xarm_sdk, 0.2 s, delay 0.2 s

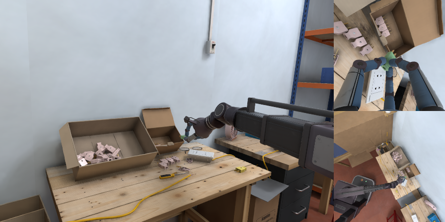R 501 -723 125, 60 -57 -56, -36 -82 45, 11, tips 0 -17 145, 6 4 144, -15 8 146. Camera 438 244 392, 17 -97 -16, -98 -18 5
arm.set_servo_cartesian([501.3, -723.3, 125.1, 141.0, -43.8, 5.5])
arm.set_gripper_position(69)
arm.move_thumb(0.0, -16.9, 145.0)
arm.move_index(6.5, 3.8, 144.2)
arm.move_middle(-14.5, 8.5, 145.6)

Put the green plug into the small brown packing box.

arm.set_servo_cartesian([573.4, -773.7, 126.5, 143.1, -45.7, 1.3])
arm.set_gripper_position(1)
arm.move_thumb(0.0, -12.9, 144.0)
arm.move_index(5.9, 3.2, 143.6)
arm.move_middle(-9.0, 1.7, 141.7)
